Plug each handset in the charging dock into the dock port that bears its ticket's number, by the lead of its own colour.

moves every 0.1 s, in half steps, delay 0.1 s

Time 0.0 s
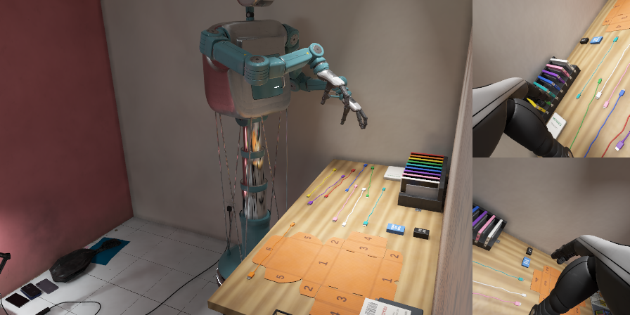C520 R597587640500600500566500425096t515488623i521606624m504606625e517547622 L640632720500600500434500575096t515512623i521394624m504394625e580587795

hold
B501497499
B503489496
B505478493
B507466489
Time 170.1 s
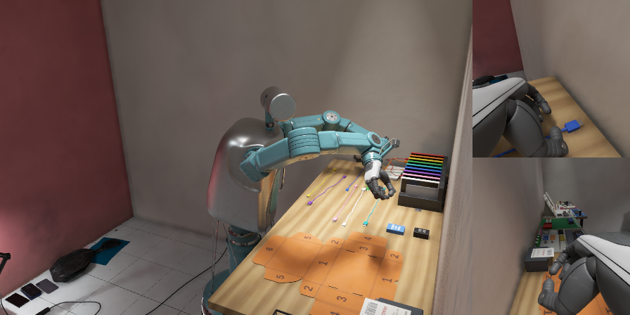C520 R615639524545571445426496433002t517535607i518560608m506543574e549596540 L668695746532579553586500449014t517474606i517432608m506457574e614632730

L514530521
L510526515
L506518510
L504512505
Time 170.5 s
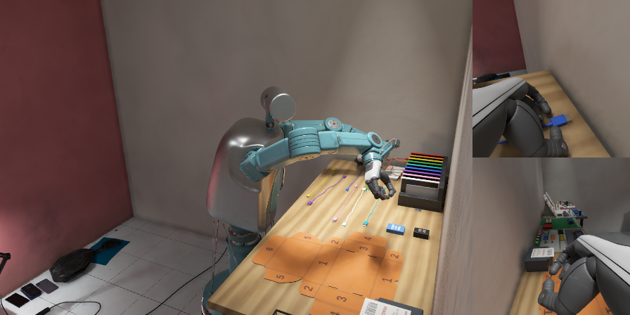C520 R615639524545571445426496433002t517535607i518560608m506543574e549596540 L671701751529579554588500452014t517474606i517432608m506457574e615639725

L502506501
hold
hold
Lt500498500i500503500
Lt500496500i500505500
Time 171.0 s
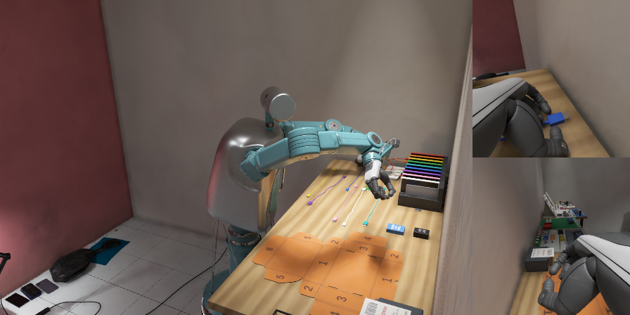C520 R615639524545571445426496433002t517535607i518560608m506543574e549596540 L671703752530579554587500452014t517473606i517432607m506457574e615641724

hold
Lt500496500i500505500
Li501504500
Li501504500
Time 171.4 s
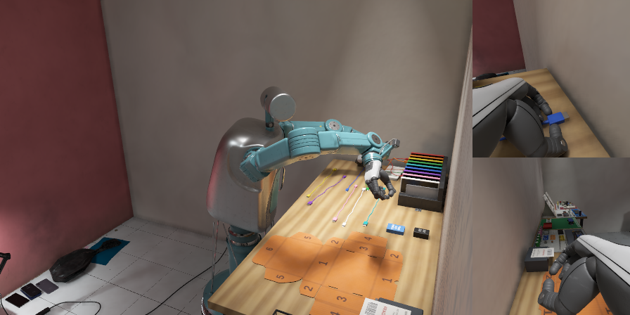C520 R615639524545571445426496433002t517535607i518560608m506543574e549596540 L671703752530579554587500452008t518470606i518437607m506457574e615641724

Lt500498500i501504500
Lt500497500i500502500
Lt499500500
Lt500499499i500502499m500500497
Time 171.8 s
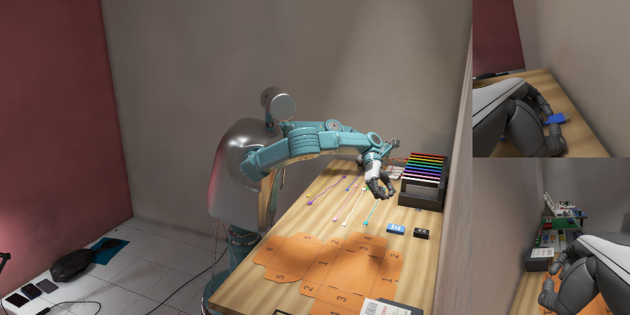C520 R615639524545571445426496433002t517535607i518560608m506543574e549596540 L671703752530579554587500452005t518468606i518440607m506457573e615641724

hold
Lt500497499i500504499m500500497
Lm500500497
Lm500500497
Lm500500497
L500500500m500500497
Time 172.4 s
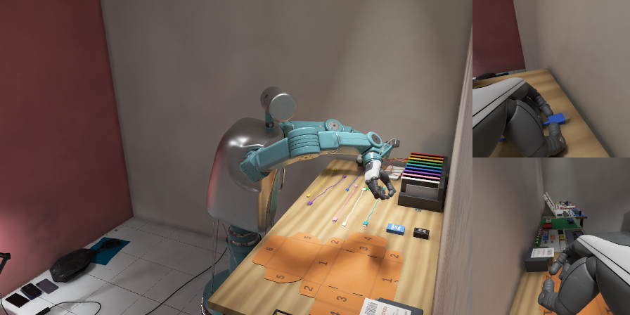C520 R615639524545571445426496433002t517535607i518560608m506543574e549596540 L671703752530579554587500452004t518467606i518440608m506457569e615641725

L499490497
L497474496i501504498m500499497
L491456491500502500500t500499499i501503498
L485448485500506500500m500499500
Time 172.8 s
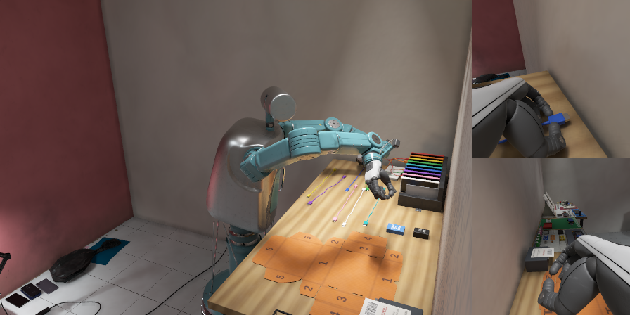C520 R615639524545571445426496433002t517535607i518560608m506543574e549596540 L671699751530579554587500451004t518467606i518440608m506456566e615639726

L475458478500520500500m500500502
L470472471500536500500
L471484464500550500500i500503499
L478490461500556500500
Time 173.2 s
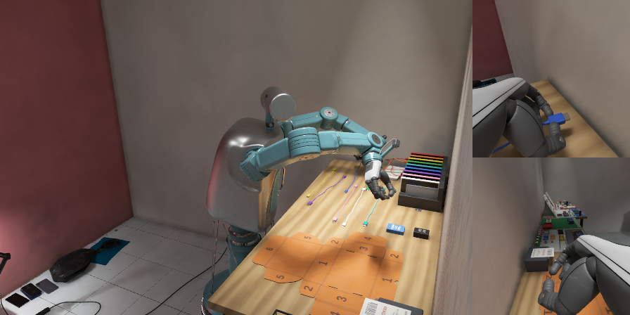C520 R615639524545571445426496433002t517535607i518560608m506543574e549596540 L666691746540579547576500435004t518467606i519440608m506456567e612627736

L487496457500560500500m500500501
L494498452499562502500
L500500448499562502500t500498499i501504498m500500499e480492533
L506498446499560502500e481506535
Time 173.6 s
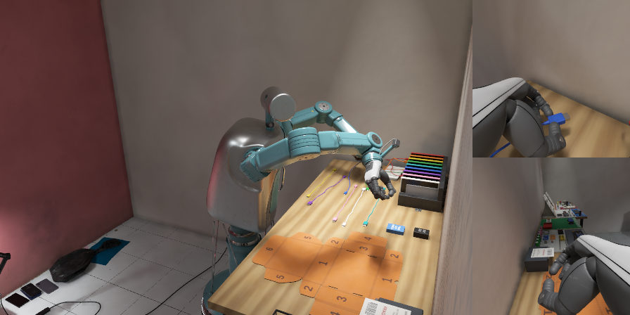C520 R615639524545571445426496433002t517535607i518560608m506543574e549596540 L665690735556579525541500409004t518467606i518440608m506456568e607621745

L510500447500560500500m500500498e484520535
L517502446500560500500t499499499i500503498
L524500442500558500500i500503499m500500501
L527496437500556500500e493514514
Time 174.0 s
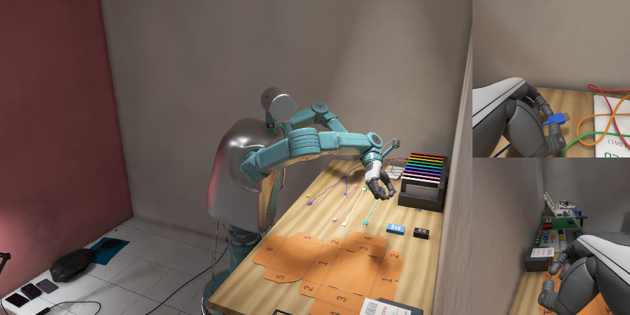C520 R616640524545571445426496433002t517535607i518560608m506543574e549596540 L668690723561579499498500400004t518467606i518440608m506456566e603623752

L533498434500552500500e496512507
L544500430498550499500t500499500m500500501
L551500425498542499500i501504498
L555508425500530500500
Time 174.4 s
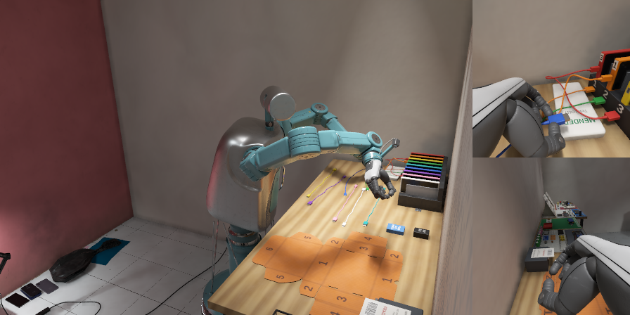C520 R615639524545570445426496433002t517535607i518560608m506543574e549596540 L675689707557579476461500408004t518467606i518440608m506456567e603624752

L557516431500518500500t500498499m500500499
L552524441t500497499i501505498m500500498
L542528459
L533530472m500499498
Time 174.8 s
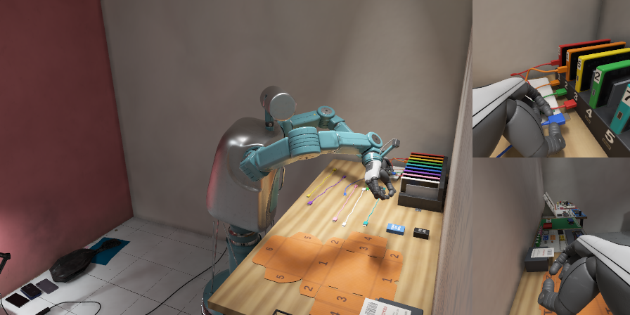C520 R615639524545571445426496433002t517535607i518560608m506543574e549596540 L688694693553579470451500413004t518467606i518441608m506456566e611628738

L522524484i500504498
L514516491t500498499i500503498m500500501
hold
L503502499m500501502
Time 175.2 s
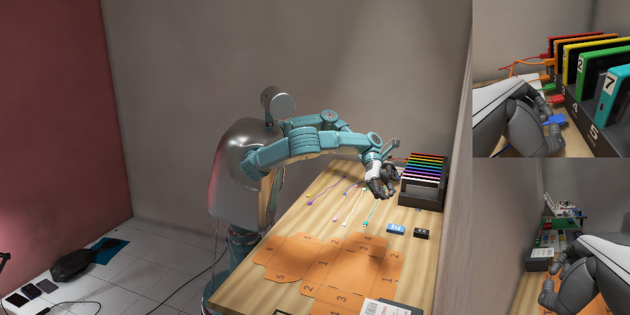C520 R615639524545571445426496433002t517535607i518560608m506543574e549596540 L691698690554579470451500413004t518467607i518440608m506456565e612630734

Lm500500502
hold
hold
L505502498501498498500
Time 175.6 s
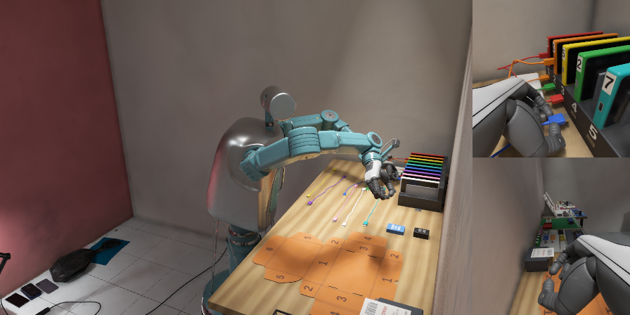C520 R615639524545571445426496433002t517535607i518560608m506543574e549596540 L691698690554579470451500413004t518467606i518440608m506456567e612631734

L511504497500496496500
L509504496500496496500
L506502497
L505500498
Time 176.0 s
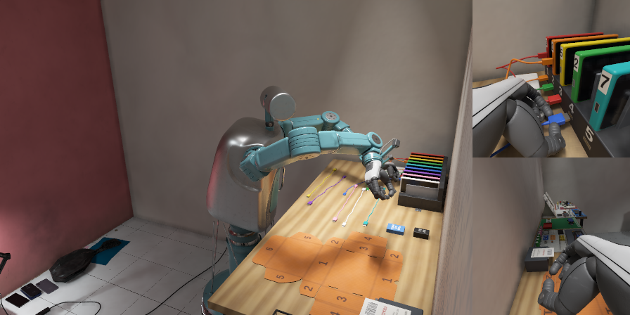C520 R615639524545571445426496433002t517535607i518560608m506543574e549596540 L693698690556578472453502412004t518467606i518440608m506456568e613632732

L504500497
L504500497
L504500497
hold
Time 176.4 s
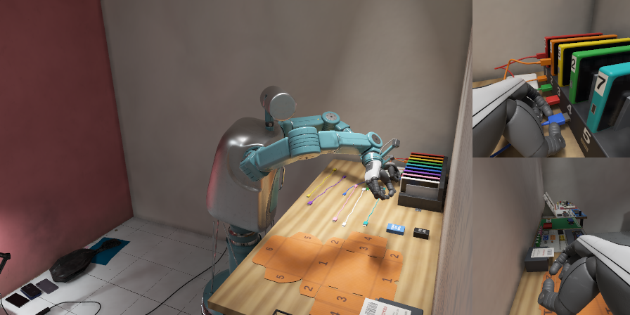C520 R615639524545571445426496433002t517535607i518560608m506543574e549596540 L694698689556578472453501412004t518467606i518440608m506456568e613632731

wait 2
Lt501495498i501506497
L503500499502498501500t501491496i502510495
Lt502487494i503513493m500500498
Lt502486493i503514492m500500497
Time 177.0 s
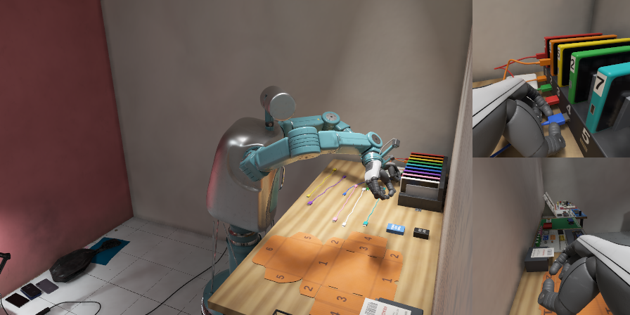C520 R615639524545571445426496433002t517535607i518560608m506543574e549596540 L694698689556578472454502411004t518467606i518440608m506456568e613632730

L503500499500498500500t502483491i503517490
L505500496498496499500t502481489i501519487m500500497
L506500497500496500500t503478487i502521485m500499498
L508500498500496500500t504476485i505523483
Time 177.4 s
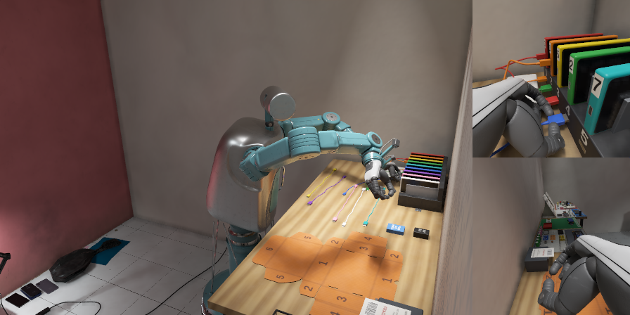C520 R615639524545571445426496433002t517535607i518560608m506543574e549596540 L694698689557578473455502410004t517467606i519440608m506456565e614632729

L508500498500496500500t505474482i506525480
L509502496500496500500
L510502494i506525480
L512502495
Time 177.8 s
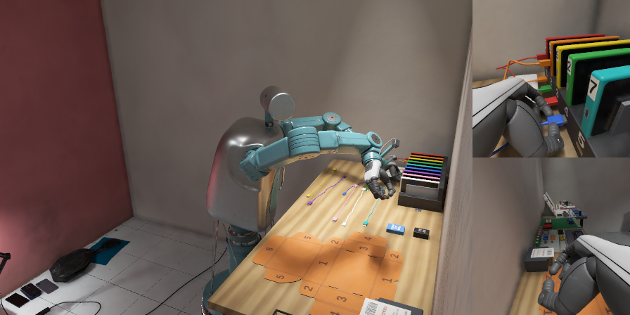C520 R615639524545571445426496433002t517535607i518560608m506543574e549596540 L695698689558578475458502409004t516467606i518440608m506455563e614633728

L512500495
L514500496
hold
L511502497
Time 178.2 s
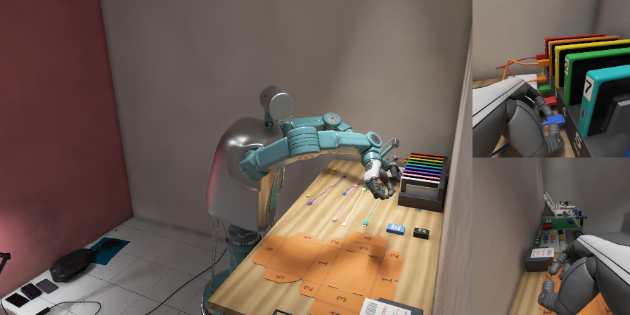C520 R615639524545571445426496433002t517535607i518560608m506543574e549596540 L696698688558578475459502409004t517467607i518440608m506455563e614633727

hold
hold
L504502500500506500500
L502502501500512500500t504479487i505520486
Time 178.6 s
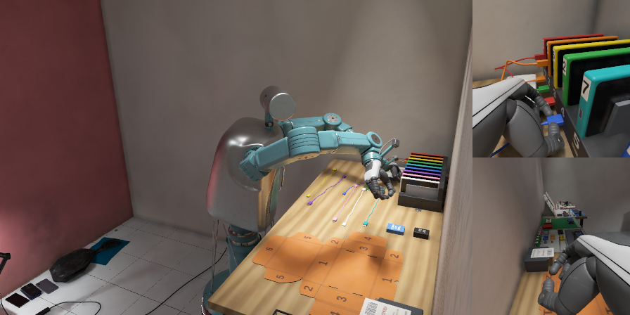C520 R615639524545571445426496433002t517535607i518560608m506543574e549596540 L696698688558578475458502409004t517467607i518440608m506455563e614633726

L500502500t501492496i501508496
Lt499501500i500499500
Lt499502500
Lt500503500i500498500
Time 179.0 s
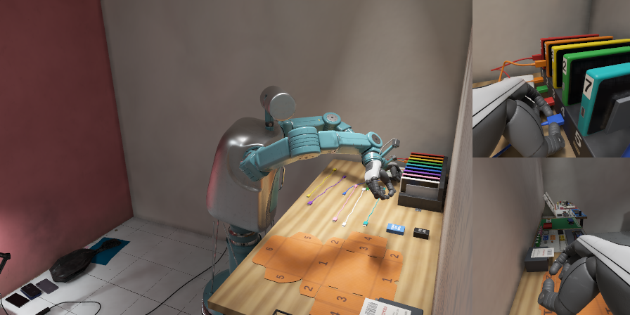C520 R615639524545571445426496433002t517535607i518560608m506543574e550596540 L696698688557578473454502411004t517467607i518440608m506455563e614633728

Lt500503500i500497500
Lt500504500i500496500
Lt500502500i499495500
hold
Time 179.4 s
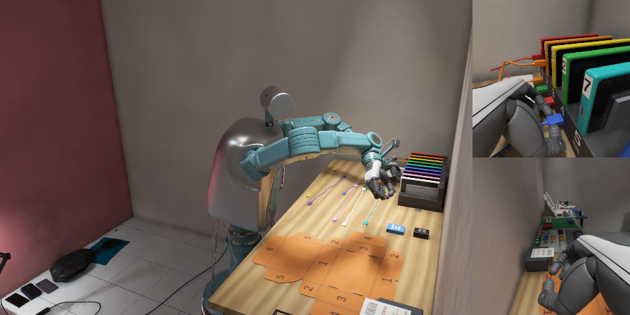C520 R615639524545571445426496433002t517535607i518560608m506543574e549596540 L696698688556578472454502411009t517471607i518439608m506455563e614633728

Li499495501
L499500506t500502500i499492501m500501502
L489486512i499491501m500501505
L476472519m500500506e492474532
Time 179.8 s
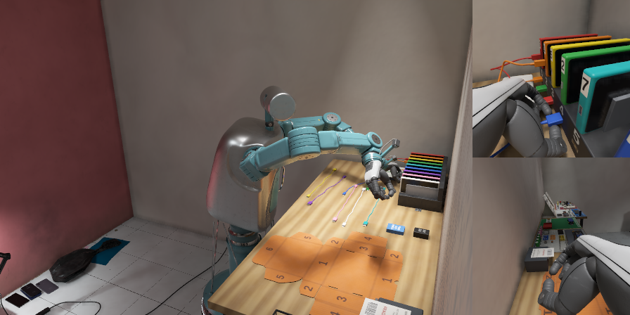C520 R615639524545571445426496433002t517535607i518560608m506543574e549596540 L696698687556578472453502412011t517472607i518436608m506455563e614633728

L459462526i499496500m500500506e485464546
L443458531500496500500i500502500m500500506
L430464538500484500500i500504500m500501505
L423478543499470502500
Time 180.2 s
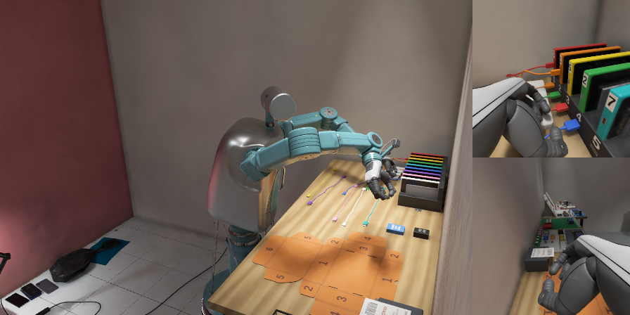C520 R615639524545571445426496433002t517535607i518560608m506543574e549596540 L686689694558577474456502410016t517474607i517429608m506456572e610625740

L421490542499458502500
L422496540499452502500
L426498538499446502500e505498491
L428500537499444502500
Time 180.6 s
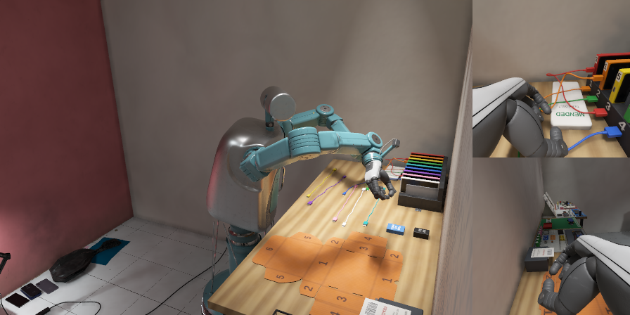C520 R615639524545571445426496433002t517535607i518560608m506543574e549596540 L671687702562578488480501402014t517474607i517432608m506457574e609625742

L429500535501444503500
L428500537501444503500e505500487
L428502539500444500500e503484486
L428502539500444500500e501478489
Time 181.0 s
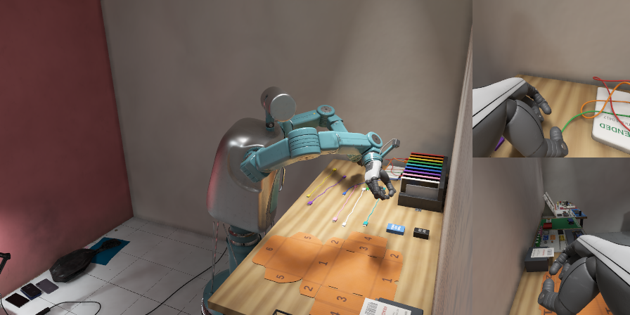C520 R615639524545571445426496433002t517535607i518560608m506543574e549596540 L656687711561578512520500402014t517474607i517432608m506457574e610625740

L428502537499446502500e499478493
L428502537499446502500e496476498
L425502539499448502500e493478505
L425504539499450502500
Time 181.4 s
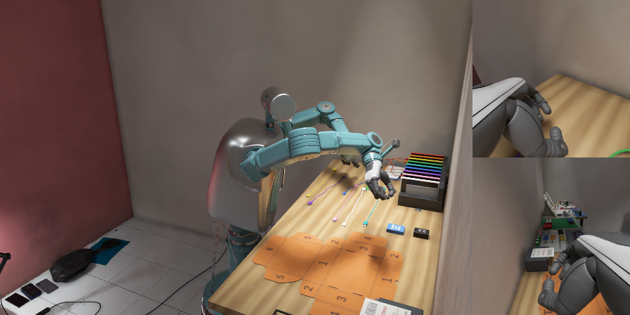C520 R615639524545571445426496433002t517535607i518560608m506543574e549596540 L639687721550578536559500419014t517474607i517432608m506457574e609619740

L428506539499460502500
L433510537500470500500
L442518533502482501500
L453524525
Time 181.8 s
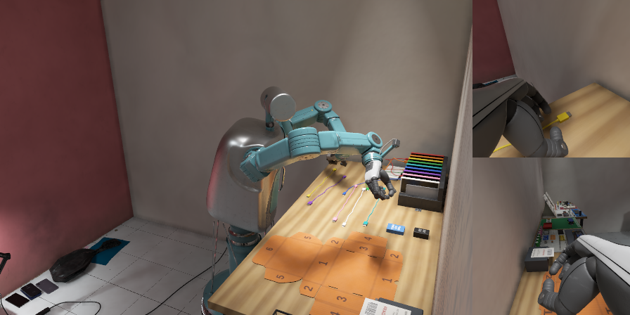C520 R615639524545571445426496433002t517535607i518560608m506543574e549596540 L623689729540579548578499437014t517474607i517432608m506457574e605621747

L472516515
L490506506
hold
hold
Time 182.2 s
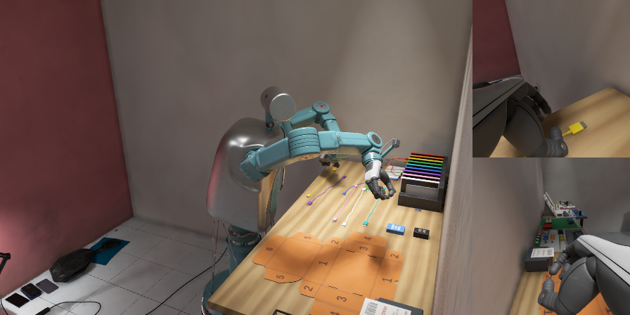C520 R615639524545571445426496433002t517535607i518560608m506543574e549596540 L618692732538579549579500438014t517474607i517432608m506457574e604622749

hold
L514514512500496500500
L525530525500490500500
L525536529500486500500
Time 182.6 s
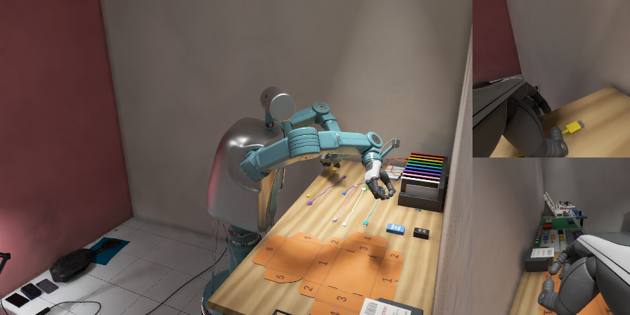C520 R615639524545571445426496433002t517535607i518560608m506543574e549596540 L621695734536579550581500441014t517474607i517432608m506457574e604624750

L521534525498486499500
L517530518498490499500
L511528513e505508496
L507520508
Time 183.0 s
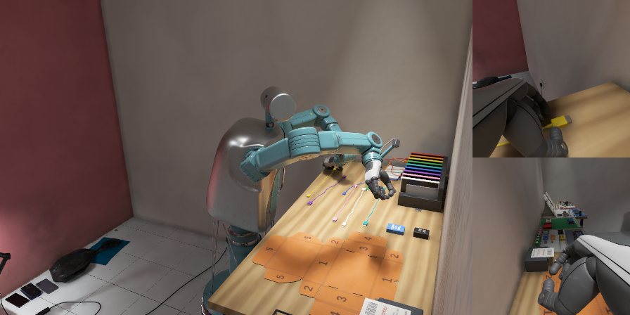C520 R615639524545571445426496433002t517535607i518560608m506543574e549596540 L624701738533579552585500447014t517474607i517432608m506457574e604627750

L504512505
L502506501
hold
Lt501497500i501505500
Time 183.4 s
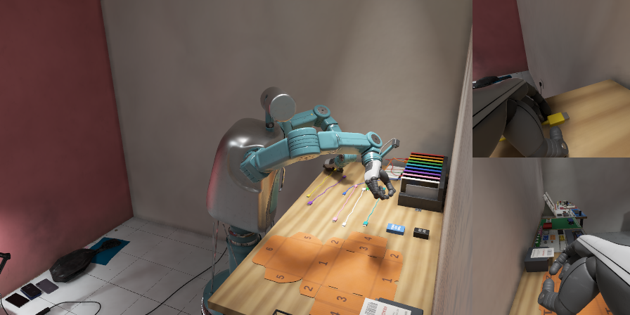C520 R615639524545571445426496433002t517535607i518560608m506543574e549596540 L625702739533579552585500447014t517474606i517432608m506457574e605627750

hold
hold
Lt500497500i500505500
hold
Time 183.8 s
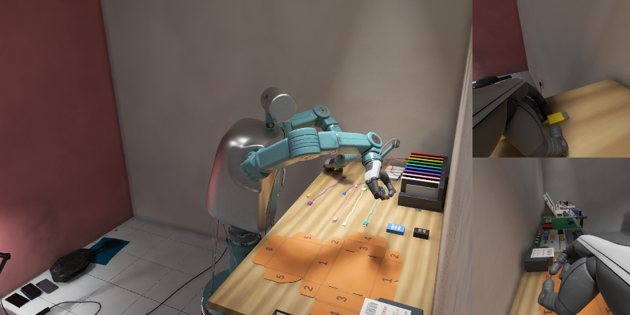C520 R615639524545571445426496433002t517535607i518560608m506543574e549596540 L625703739533579552585500447009t518471606i518437607m506457574e605627750

Lt499497500i500504500
Lt499497500i500504501
Lt499497500i500502501
Lt499500499i500501499
Lt500499498i501502498m500500497
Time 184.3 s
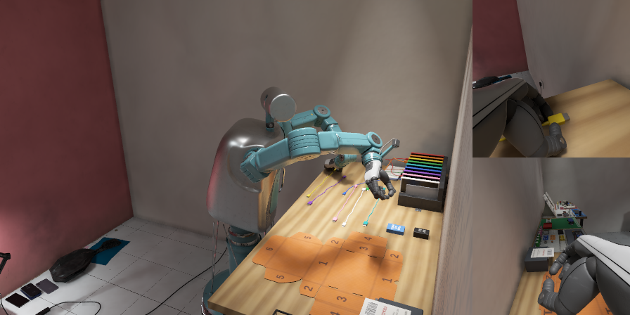C520 R615639524545571445426496433002t517535607i518560608m506543574e549596540 L625702739533579552585500447005t518468607i518440608m506457574e605627750

hold
Lt500497499i500504499m500500497
Lm500500497
hold
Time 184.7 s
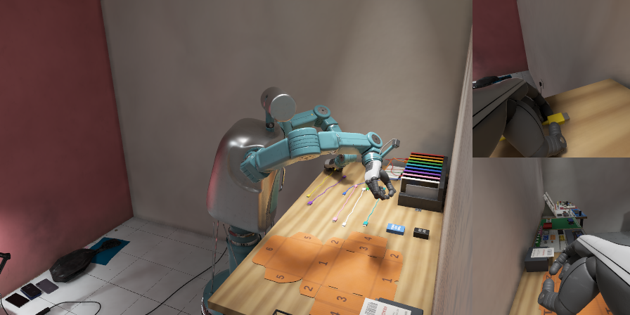C520 R615639524545571445426496433002t517535607i518560608m506543574e549596540 L625703739533579552585500447004t518468606i518440607m506456571e605627750

Lm500500497
L501496498
L501482498m500500497
L508464493t500499499m500500497
